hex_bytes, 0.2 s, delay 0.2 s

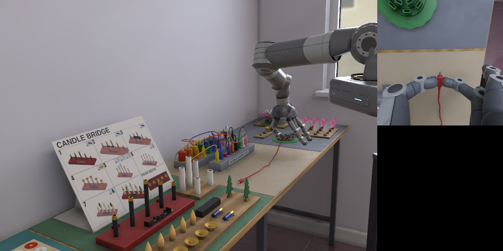R 449 509 1779, 10 99 0, 79 -8 -61, 7, tips 0 -17 157, 30 104 172, 0 14 159, -30 103 174. Base. Camera 570, -1 23 97, 100 4 0

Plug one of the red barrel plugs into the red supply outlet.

7155FB7A477F850866FFF8008008008007D4819800800800800800800800800800
